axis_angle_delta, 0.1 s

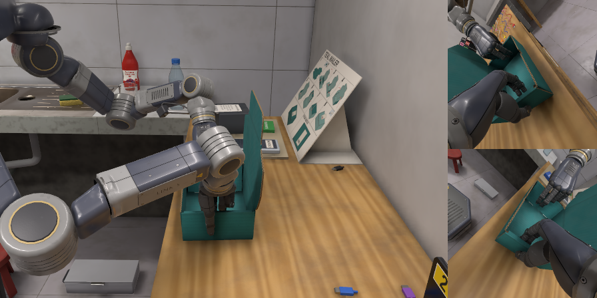R 525 -102 833, 2 -8 -100, -8 99 -8, 4, tips 15 35 124, 22 54 124, 5 54 123, -10 43 53, -22 42 52. L 512 109 838, 17 1 -98, -6 100 0, 29, tips 15 -26 124, 23 -70 125, 6 -69 124, -10 -41 61, -21 -40 56. Base. Camera 550 -839 1335, 0 92 -40, 100 0 1

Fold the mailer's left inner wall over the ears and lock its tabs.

right position: 0.0 -0.1 -0.9; rotation: 0.17 0.93 -0.34 1.0; gripper: 0.0; thumb: 0.1 3.2 -1.5; index: -0.2 -1.2 -0.6; middle: 0.0 -0.9 -0.5; ring: 0.0 0.0 0.2; little: 0.1 0.0 0.0
left position: 0.1 -0.1 -0.1; rotation: -0.61 0.62 -0.50 0.2; gripper: 1.2; thumb: 0.1 -1.3 -0.3; index: 0.0 0.5 -0.1; middle: 0.0 0.3 -0.1; ring: 0.0 0.0 -0.2; little: 0.0 -0.1 -0.2
base: 0.0 0.0 0.0
